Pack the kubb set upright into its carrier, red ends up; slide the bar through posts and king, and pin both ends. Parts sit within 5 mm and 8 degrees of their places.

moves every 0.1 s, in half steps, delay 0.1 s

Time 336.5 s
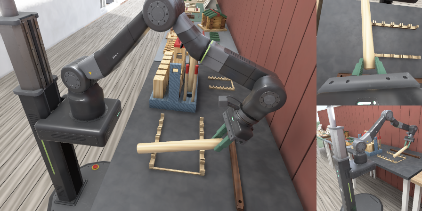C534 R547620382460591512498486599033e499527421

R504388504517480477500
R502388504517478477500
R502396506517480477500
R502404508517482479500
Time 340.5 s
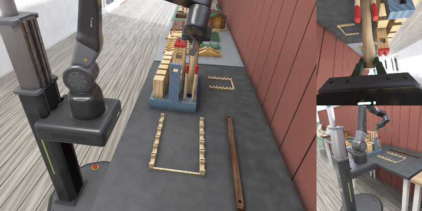C534 R541578492515556581402500518033e453495452

hold
hold
R500506498
R500512498500500498500
R500516498
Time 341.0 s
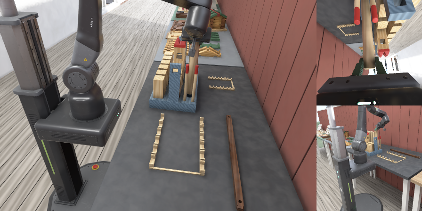C534 R541579492515556581402500518033e454495452

R498516498
R498518500
R498520500
R498528500
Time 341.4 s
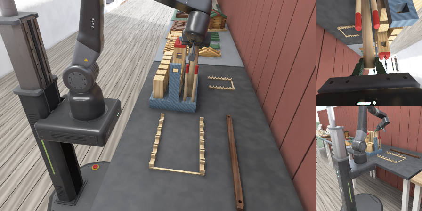C534 R541584492516556581402501518033e456496452

R498536500
R498536500
R498526498
R496512498
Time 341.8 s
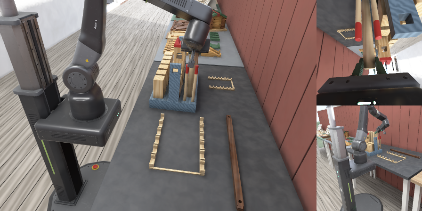C534 R542591492516556581402501519033e461497452

R496502500
hold
hold
R498500500500500500510
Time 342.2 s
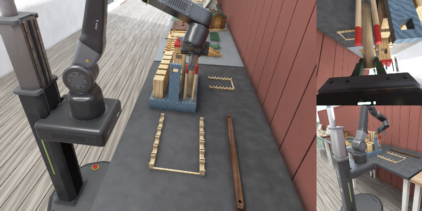C534 R541592492516556581402501519033e461497452

R498500500500500500509
hold
hold
R498498500
R498488500
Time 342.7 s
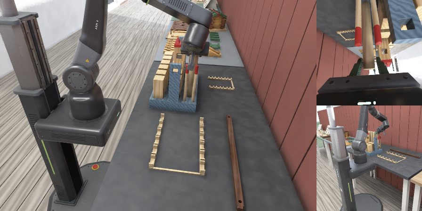C534 R541592492516556581402501519042e461497452

R498476500
R498458500
R500446496
R501452484
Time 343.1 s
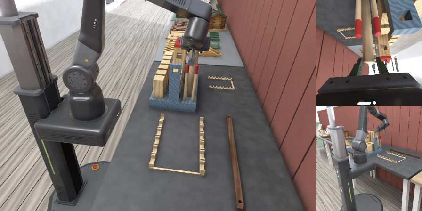C534 R541584491516556581402501519042e456495452

R504468470502500500503
R509490445
R514510421500500500500
R517528405496500500500
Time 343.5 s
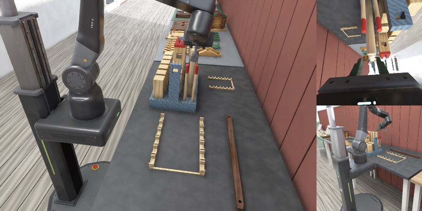C534 R544582478516556581402501519045e458496449

R517540399490500503500
R517546397484500503500
R517550397478500505500
R517552397474500505500
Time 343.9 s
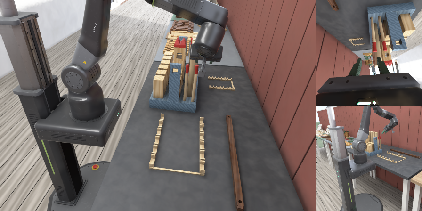C534 R548591458514564575402500518045e466500442

R517554397470500506500
R517554397470500506500
R517554395470500506500
R519552393468500506500
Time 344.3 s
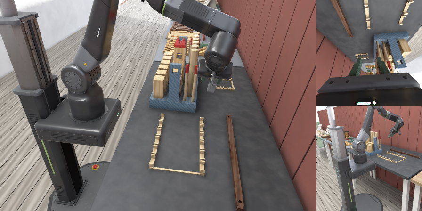C534 R552602435511579560402500518045e475505436

R519548393466500506500
R519546395466500506500
R521544393468500506500
R520544391468500506500
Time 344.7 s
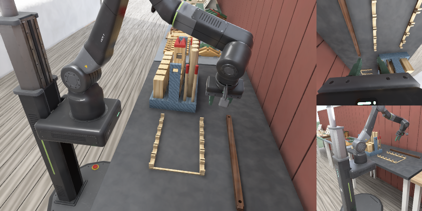C534 R556613412507591541402499518045e483511430

R520544391468500506500
R521546393468502504500
R521548395468502504500
R521552397470500506500
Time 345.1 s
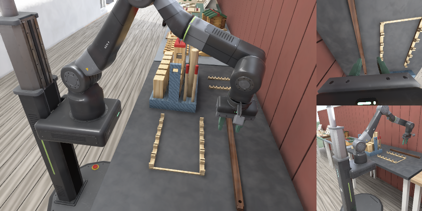C534 R560623388503598520402499519045e492520423

R521558401472500505500
R519566411474500503500
R516572423478500501500
R511572449
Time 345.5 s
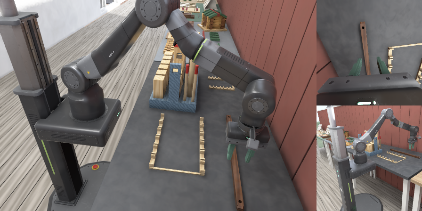C534 R564637369499600503402499519045e500532416

R507566476
R502548492
R500530500498500500500
R498512502
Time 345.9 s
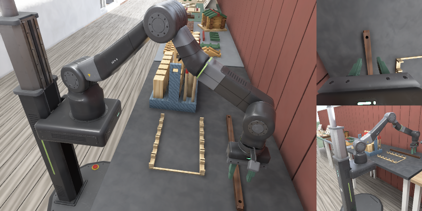C534 R565648365499600501402499519045e504538413

hold
hold
R500498502
R500500502
R500506504
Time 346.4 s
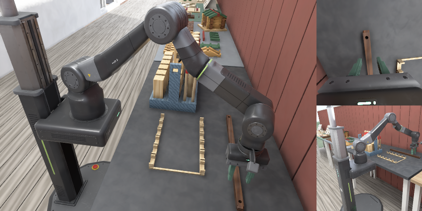C534 R565649365499600501402499519045e505539413

R500514504498500498500
R502528504
R500536502
R500534502
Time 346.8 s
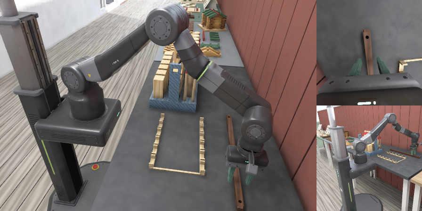C534 R566653366500600500402500519045e506541412

R498522502
hold
R498502502
hold
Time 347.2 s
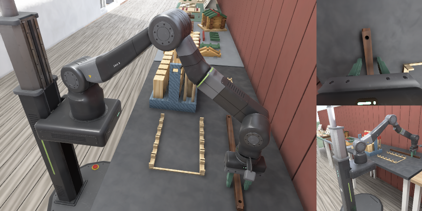C534 R566657366500600500402500519045e507543412

R498498502500500500460
R498496502500500500460
R498498502500500500460
hold
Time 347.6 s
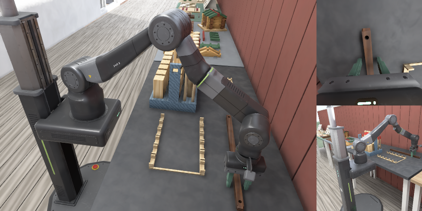C534 R566657366500600500402500519034e507543412

R500498502500500500476
hold
hold
R498498500
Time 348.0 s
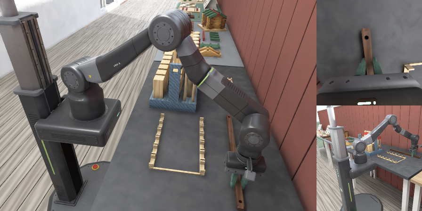C534 R566657366500600500402500519019e508543412

hold
hold
R498498502
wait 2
R498488502
R498476502
R492458502
R480442499
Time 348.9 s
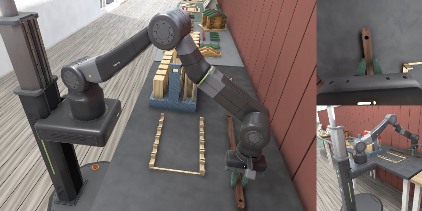C534 R565653366500600500402500519019e506540413

R456432494
R431434491
R413442488
R403452489
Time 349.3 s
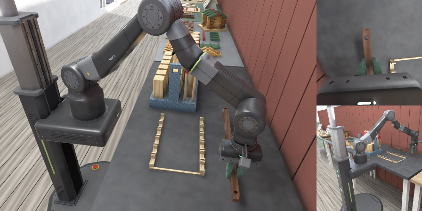C534 R552640363500600499402500519019e495527413

R397458491
R398458497
R404450509
R409442521
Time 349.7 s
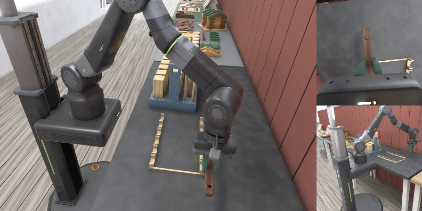C534 R533632362500600500402500519019e480514415

R415436530
R420432536502498500500
R424430540
R426434540
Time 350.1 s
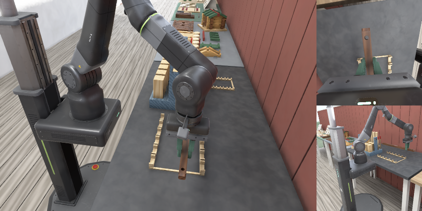C534 R514617369501600500402501518019e464502424

R436444535
R447456529
R463472522
R477486515
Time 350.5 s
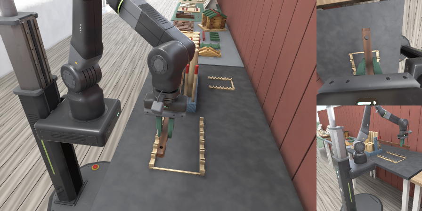C534 R502608375501600500402501518019e451496432

R488494507
R496498502
hold
hold
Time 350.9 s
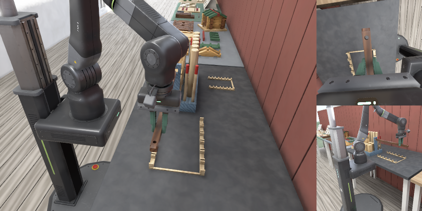C534 R501607376500600500402500518019e450496433

hold
hold
R500498508
R503498514502502500500
R503498520
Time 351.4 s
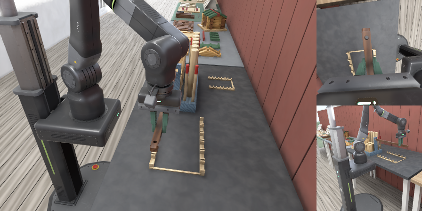C534 R501607378500600500402500519019e450495434

R503498520
R501498520
R503498520
R503498526
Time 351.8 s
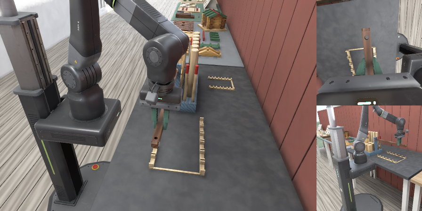C534 R502607381500600500402500519019e449495435

R503498528
R503498528
R503498524
R503498516
